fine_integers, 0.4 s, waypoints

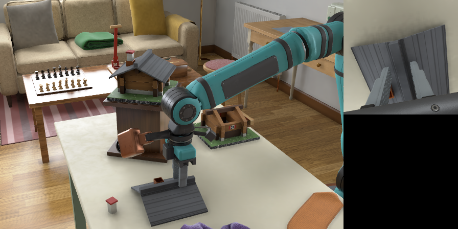R 770 173 63, 0 -1 -100, -22 98 -1, 32. Base. Camera 945 1125 713, -14 -89 -42, -99 16 0
76963,17267,6313,3397,-31220,119,3191,0,0,0

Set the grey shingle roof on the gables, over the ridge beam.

76962,17271,5903,3402,-31230,116,0,-3,-5,-2
